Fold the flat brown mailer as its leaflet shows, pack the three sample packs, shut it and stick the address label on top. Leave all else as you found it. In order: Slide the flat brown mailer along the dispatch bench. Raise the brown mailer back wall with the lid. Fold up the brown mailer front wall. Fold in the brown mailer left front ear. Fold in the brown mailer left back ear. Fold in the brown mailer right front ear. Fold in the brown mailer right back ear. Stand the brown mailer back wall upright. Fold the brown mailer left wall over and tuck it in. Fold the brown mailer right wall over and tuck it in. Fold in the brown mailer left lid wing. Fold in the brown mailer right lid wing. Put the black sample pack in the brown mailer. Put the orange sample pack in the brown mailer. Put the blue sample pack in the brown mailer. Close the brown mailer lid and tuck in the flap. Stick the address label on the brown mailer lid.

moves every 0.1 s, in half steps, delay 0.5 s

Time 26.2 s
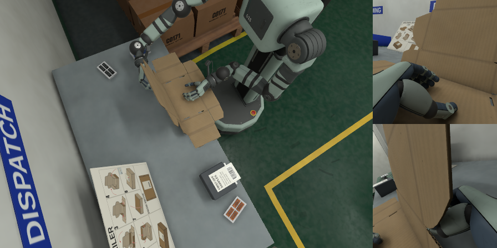C572 R468729373579535450447500415010t507528604i518551606m504551605r490552602e499689452 L507741374410543506519529594046t518489605i518432605m504430605r492425601e610730367

Li500498500
Rt501499500 Lt495506500m500499500
R500500498
Lt495506500
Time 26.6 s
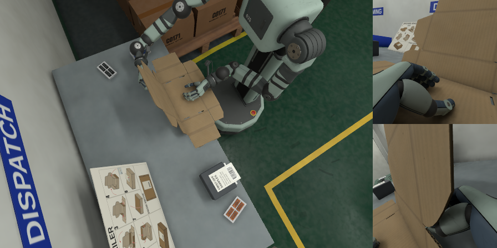C572 R467730373579534448445500416010t512529604i518551606m504551605r490552602e500689452 L507742374410543505519529594041t518485604i518432605m504430605r492425601e610730367

Rt500499500
hold
Rt499500500 Lt495506500
R497494510504502504500 L500508500
R494484530507508509500e462442551 L500500502
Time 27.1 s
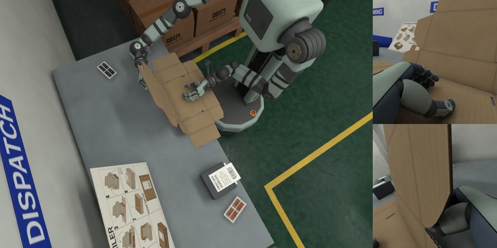C572 R467730373579534448445500416011t514528605i518551606m504551605r490552602e500689451 L507741374410543504519529594044t518486604i518429605m504429605r492425601e610730367

R490476547507512511500e450406568 L498492502e504500500
R489474561509516511500t500499500 L504486504502504500500i500499500e514500503
R496474572511518513500 L518480503502508500500t497504500e528500496
R502476578515520513500 L530474500502508502500i500501500m500501500r500501500
R510480577517520515500 L540474499504512502500t500499500i500501500m499500500r500502500
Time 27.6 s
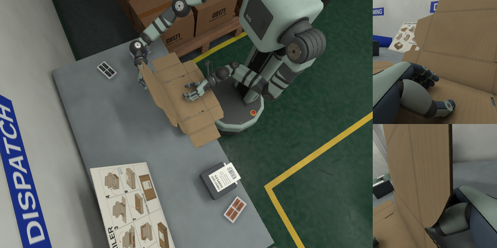C572 R466729374577537448444500417010t513528604i518551606m504551606r490552602e499688452 L506741373410543504519529594045t517487604i518429605m504429605r492426601e610730367

R530488571518512524500 L560482497510522503500t500499500m500501500
R552498554521500534500t500499500i500502500m500502500r500501500 L583492493514530505500i500501500
R564508507523480542500t500497500i500503500m500503500r500503500 L595500494516534505500e593440387
R565516461524462546500i500503500 L595502496518536505500t500498500i500502500m500502500r500502500e585422389
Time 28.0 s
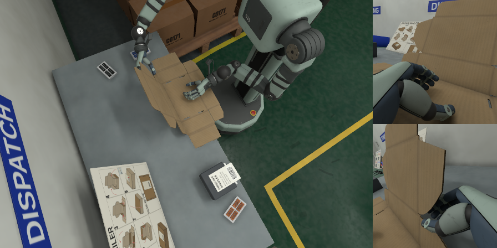C572 R464724387566548442434500425011t512527604i518551606m504551606r490552602e490664466 L508738374411544508522528593050t513492604i518429605m504429605r489428602e613730368

R565520441524454546500 L592502499522536506500t500496500i500505500m500505500r500505500e569412393
R567520437522452546500 L592506503524536506500t500489500i500506500m500503500e554406404
R576518428522454548500 L588514507526536506500t500499500i500501500m500501500r500501500e540412425
R583520418522454548500 L582526509526532506500t500497500i500502500m500501500r500501500
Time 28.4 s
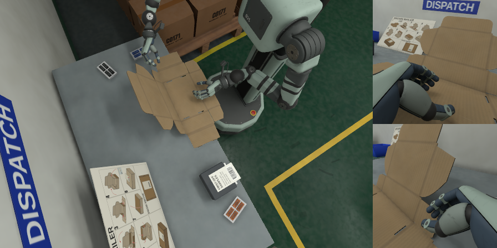C572 R470723401551568447430496428013t512527604i518552606m504552605r490552602e491641474 L523735374413541526537522590049t513491604i518430605m503430605r490429602e626726354

R577524420522454548500 L559546509524522506500t500503500i500499500
R560526427521458544500 L533562509517512507500t500501500
R541528443515468533500e546508429 L507566507511504507500m500501500
R523528464508478521500e517520465 L488556503508502505500
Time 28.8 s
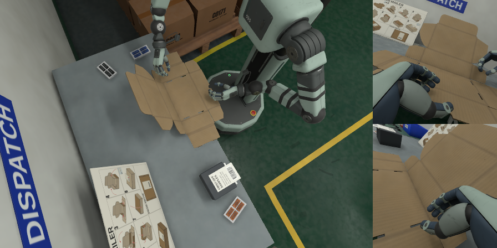C572 R484728389535590476461490408017t512524604i518554606m504554606r490555602e495631456 L543736375422531554559510580038t513485604i518435605m503433605r490434602e642708332

R507530489503490510500e493528491 L468528499
R502534504e479532506 L458506497
R497530508e479530508 L460496493
R497524508 L470496494
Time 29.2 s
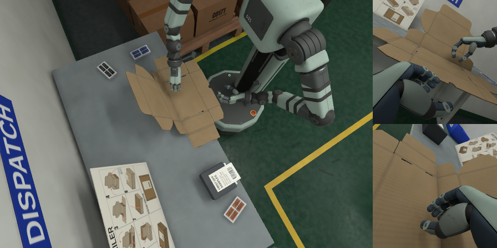C572 R498734372507600498495498400017t512524604i518554606m504554606r490555602e509626430 L554746377429517568570501572040t513486604i518434605m504434605r490434602e645701327

R499522510m500501500 L484498497
Ri500502500 Li500501500
hold
hold
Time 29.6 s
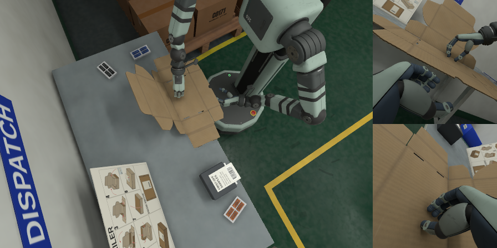C572 R499741369500600500502500400016t512524604i518553605m504554605r490555602e509632427 L547751376429514569570500571039t513486604i518434605m504434605r490434602e641707330

R499522508
hold
Rt501504499i500499500m500499500 L498500502
Rt501509498i500496499m500498499 L496500502
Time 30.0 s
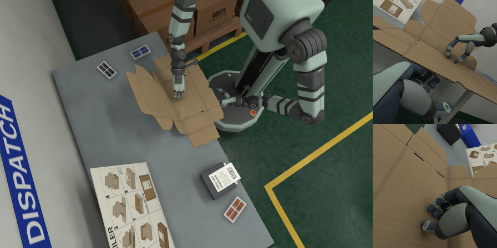C572 R499741370500600500502500400017t512524604i518554605m504554605r490555602e508633427 L544751375429514569570501571039t513486604i518434605m504434605r490434602e639707330

Rt501510497m500497499
Ri499495499
hold
Rt499492502i500503501m500504501
Rt499491503i500505502m500505502 L502492502
Ri500505503 L508480501498502498500
Rt499491503i500505503m499505503 L510470499496504496500
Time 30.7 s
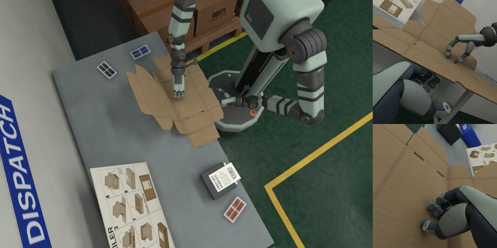C572 R499741370500600500502500400015t513525604i518554605m504553604r490555602e508633427 L544751375429514569570501571039t513486604i518435605m504434605r490434602e639708330

Rt499491502i500505502 L508462497494504496500t500501500i500499500
Rt500491502i500506502m499504502 L502456498492502495500t500502500i500497500m500498500r500498500e512468477
Rt500490502i500507502 L494454498493500493500t500501500i501498500m500499500r500499500e510470479
L486454497493500493500t500504500i501495500m500496500r500496500e502474480
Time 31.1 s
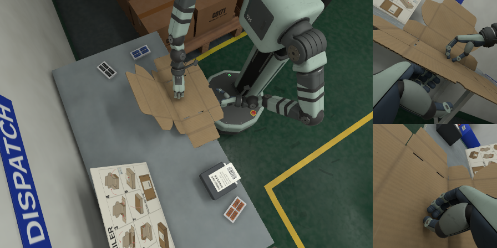C572 R499741369500600499502499400008t513531602i518552604m504552604r490555602e508633428 L544751375429514569570501571039t513486604i518435605m504434605r490434602e639707329

Rt500489502i500508502m500505502 L476454494491500493500i502495500e496478480
Ri500508502 L471458490491500493500i502494500
Rt499489502i500509502 L463462487493500493500
L457470482491500493500
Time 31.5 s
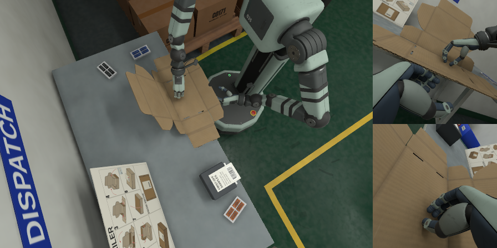C572 R499741369500600499502499400012t513528603i518552605m503553605r490555602e508633428 L546744375432520570572500570040t513487604i517434605m504434605r490434602e641701324

Rt499489502 L455474480491500493500i502497500
Ri500509501 L453478480491500493500
Rt499489502i500510501 L451482480491500491500i500501500m501497500
Rt499488502 L451492480489500489500i499503500
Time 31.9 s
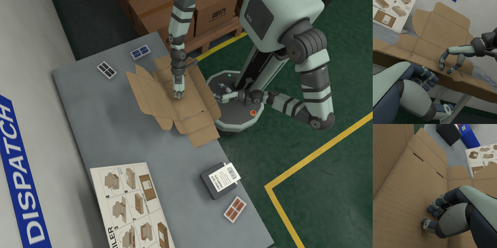C572 R499741369500600499502499400014t513526604i518552605m503554605r490555602e508633428 L542735373433527569572500570047t513490604i517430605m503431605r490430602e640696320

Ri500508502 L453506480487500489500m501495501
Rt499487502 L461514483487500489500m500496501r500497500
L471516486491500491500m500498500e482508499
Ri501507502 L481512490495500494500m499501500r500494500e492506501
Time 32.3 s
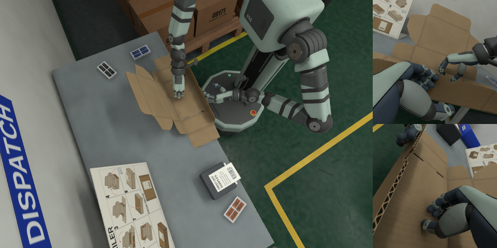C572 R499741369500600499502499400015t513526604i518553605m503554605r490555602e508633428 L534729369434535567572500570048t513491604i519427605m503434605r490430602e635694317

Ri501506501
L500504502502500500500r499491501
Rt498489501 L513496507506502504500r499489501
Rm499502500 L531494515509502509500r498490501
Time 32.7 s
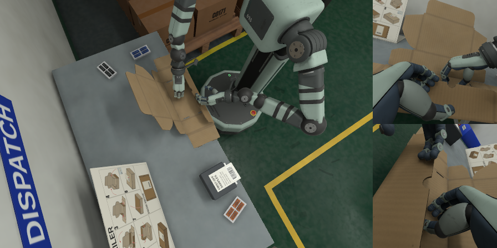C572 R499741369500600499502499400017t513525604i517555605m503555606r490555602e508633428 L525729366437545564572501570049t513491604i518430605m504429606r490433602e629694315

Ri500505501 L547498520513500513500
Ri500505501 L552510522513500513500
L546518522511500509500r499498499
Rm500500501 L537520519507500507500
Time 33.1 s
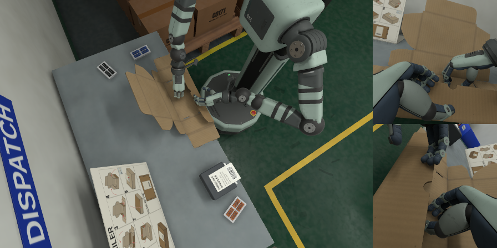C572 R499741369499600499502499400019t513524605i518556606m503556606r490555602e508633428 L524730365438547563571500570048t513491604i518430605m503430606r490434602e628695315

Rt497490501i500504501 L529518516506500504500r501503500
Rm501500500 L519514512504500502500r501505500
Rt497491501m501500500
Rm501499500
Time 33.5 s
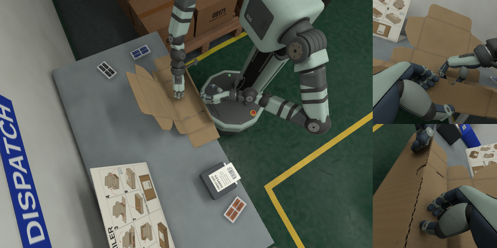C572 R499741369500600499502499400020t513523605i518556606m503556605r490555602e508633427 L532728368435537567572501570048t513491604i518430605m503430606r489425603e634694316

L498500502
Rt497492501i500504501
Rm500499500 L507502487500502500500
L523508462498504498500m501500499e518456481
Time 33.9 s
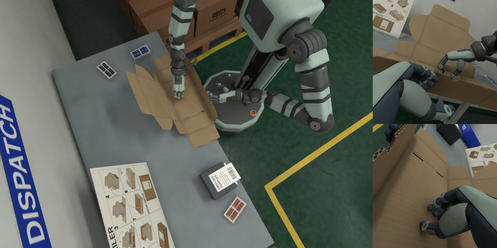C572 R499741369500600499502499400020t513523605i518555606m503556606r490555602e508633427 L539731372433531568572500570048t513491604i518430605m503430606r489427602e638695318

Ri500503501 L537512441498506498500
Rt497493501 L546514433498506498500
L546516426498506498500
L540514423498506498500
Rt497494501i500503500 L512504429498510498500t500503500i500497500m499497501r500498500
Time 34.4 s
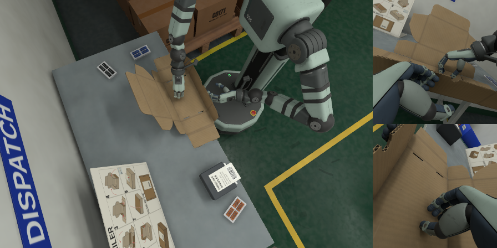C572 R499741369500600499502499400020t513523605i518555606m504555606r490555602e508633427 L540732370434531568572501570048t513491604i518430605m503430606r489429602e638693317

L474492444498514498500t500501500i500499500m499499501r500500501
L455488458498520498500t500504500i500497500m500497500r500497500
Rt497494501 L454492472498528500500t500501500i500499500m500499500r500500499
Ri500501501 L459494485500528500500t500503500i500495500m500497500r500497500
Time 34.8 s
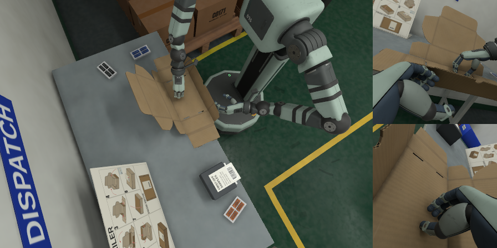C572 R499741369500600499502499400019t513523605i518555606m504555606r490555602e508633428 L549735356437533570575500567048t513491604i518430605m504430605r489429602e642678312

L462494499500524498500t500506500i500491500m500493500r500494500
L461494515498516500500i500489499r500493500
Rt496495501 L458494529498508500500t500502500i500492499m500499500r500499500e484532503
L461496531t500499500r500501500
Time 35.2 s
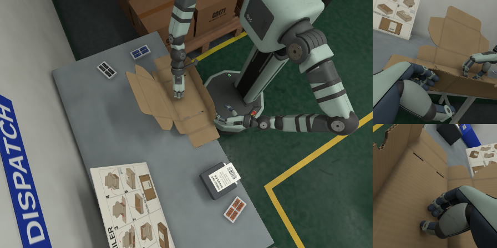C572 R499741369500600500501500400019t513523605i518556605m504555605r490555602e508633427 L547734343445534576581500558051t513493604i518429605m503429605r489428603e640671309

Ri500501500 L474498528t500499500i500497500m500501500r500501500
Rt496495500 L480498522t500496500i500505500m500503500r500503500
Rt496496500 L482500519t500495501i500505501m500501500r500505500
L485502517t501484500i500511501m500504500
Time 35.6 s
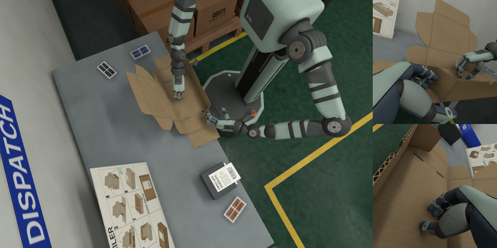C572 R499741369500600500502500400019t513523605i517555606m504555605r490555602e508633427 L539733343460534585590500543062t512498604i517424606m503423605r489423602e636675308

L487502515t502469495i500518500m500509499r500504500
Ri500500501 L489502513t502471494i500518499m500510499r500503500
L491502511t502471490i500519497m500511498r500504500
Ri501500500m499500500 L491502513t500487496i500509498m500505499
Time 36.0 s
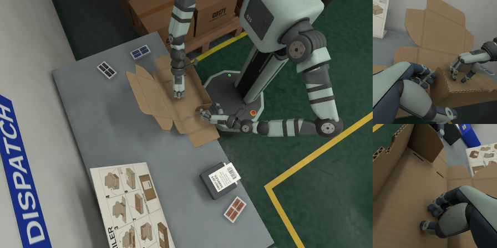C572 R499741369500600500501500400019t513524605i517556606m504555606r490555602e508633428 L533733348461535585591500542063t512497604i517420605m503424605r489424602e633680309

Rt497498501i501500500 L489502513i500511497m500510499r500505500
L487502515t500496499i500504499m500502500r500501500
L487502517t500504502i500497501m500498502
Rt497498500m501500500 L491500513t499510503m500498502r500503500
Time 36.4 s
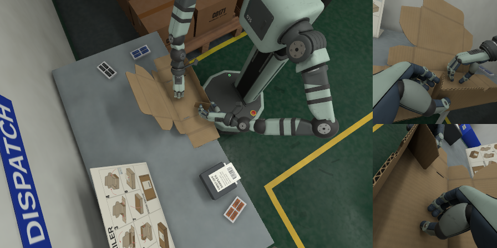C572 R499741369500600499501499400019t513523604i517555605m504554605r490555602e508633428 L531733351461535585591500542027t514475603i517436606m503433605r489429602e632683309

Ri500499500 L493500513t499509503i500496501m500498501r500504500
Ri500498500 L495502512t499505501m500503500
Rt496498500 L499504510t501494499i500503500m500502500r500505500
L501506510t502479493i500510498m500506498r500507500
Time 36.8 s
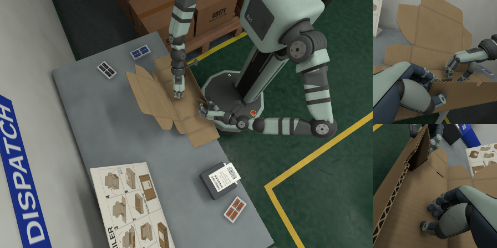C572 R499741369499600500501500400019t513523605i518555605m503554605r490555602e508633428 L530734353461535585591500542013t514469601i517445604m503442604r489434602e631684310

Rt496499500 L501506512t504466486i500518495m500509497r500507500
L501506512t505464481i499521492m500510496
Rt496500500i499498500 L499504508500500500500t503476487
L499504508t502477487i500520492m501507498r500504500
